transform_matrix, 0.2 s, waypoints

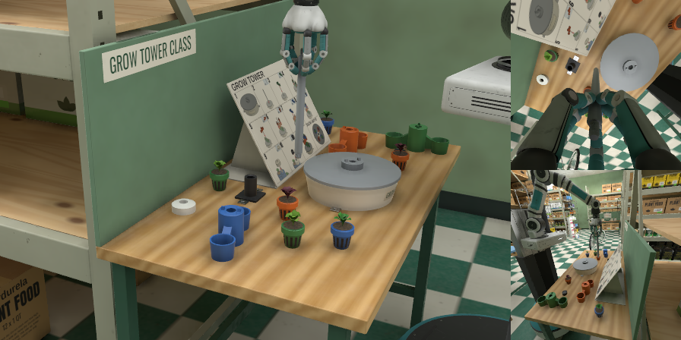R 493 267 330, 1 0 -100, -98 19 -1, 14, tips 0 -14 146, 12 -4 146, 8 11 145, -8 14 147, -15 -7 147. Base. Camera -341 1500 655, 58 -73 -37, -78 -62 2
matrix: -0.189 -0.982 0.007 0.493 -0.982 0.189 0.003 0.267 -0.004 -0.006 -1.000 0.330; gripper: 0.014; thumb: 0.000 -0.014 0.146; index: 0.012 -0.004 0.146; middle: 0.008 0.011 0.145; ring: -0.008 0.014 0.147; little: -0.015 -0.007 0.147
base: 0.000 0.000 0.000

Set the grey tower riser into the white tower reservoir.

matrix: 0.010 -1.000 0.001 0.451 -1.000 -0.010 -0.003 0.222 0.003 -0.001 -1.000 0.332; gripper: 0.000; thumb: 0.000 0.000 0.138; index: -0.008 0.001 0.134; middle: -0.003 -0.003 0.134; ring: 0.002 -0.009 0.132; little: 0.004 0.007 0.133
